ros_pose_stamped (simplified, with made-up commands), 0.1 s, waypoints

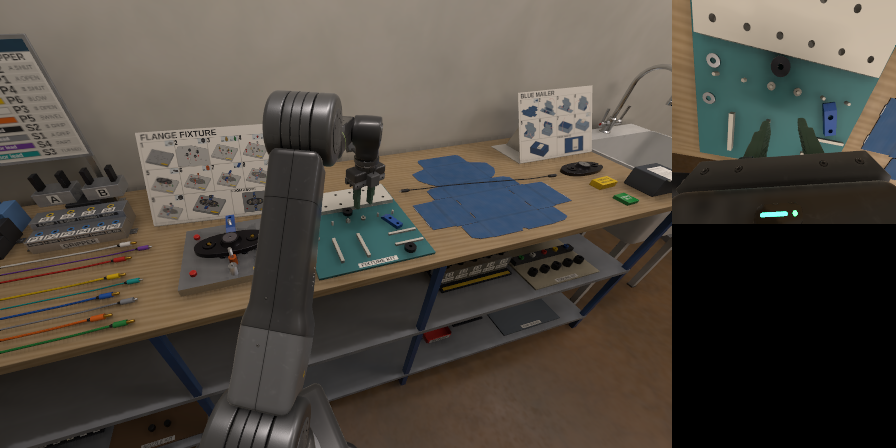R 530 -444 110, 0 0 -100, 14 -99 0, 39. Camera -92 -40 627, 69 -34 -63, -45 -89 0
pose: {position: {x: 0.5297, y: -0.4440, z: 0.1098}, orientation: {x: -0.998, y: -0.068, z: 0.001, w: 0.002}}
gripper: {position: 0.0386}

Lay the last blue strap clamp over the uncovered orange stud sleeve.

pose: {position: {x: 0.5186, y: -0.4792, z: 0.1066}, orientation: {x: -0.999, y: -0.038, z: -0.002, w: 0.001}}
